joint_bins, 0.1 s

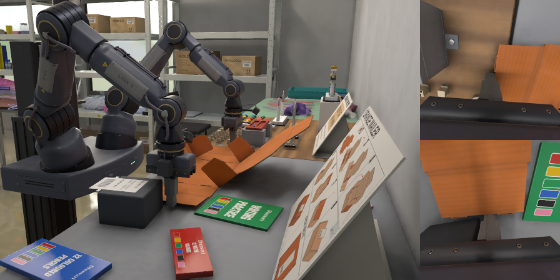R joints 13 35 5 93 -30 53 -80, 496 -300 841, -1 -1 -100, 100 -1 -1, 0. L joints 1 36 -8 93 -21 51 6, 503 279 840, 0 2 -100, -1 -100 -2, 0. Torso joints 456. Base. Camera 838 -1050 1195, -30 92 -24, 95 31 1

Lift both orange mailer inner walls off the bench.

126 125 129 127 129 133 128 0 126 124 128 127 128 133 129 0 128 128 128 128
